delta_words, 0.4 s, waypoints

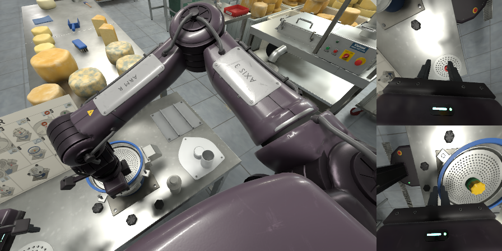R -206 528 168, 0 100 0, -55 0 83, 7. L -417 526 21, 0 100 0, 13 0 -99, 42. Base. Camera 709, 0 79 61, 100 0 0

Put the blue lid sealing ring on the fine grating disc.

R right 1 down 17 tipaway 0 close 7 L right 0 cw 1 B501500500
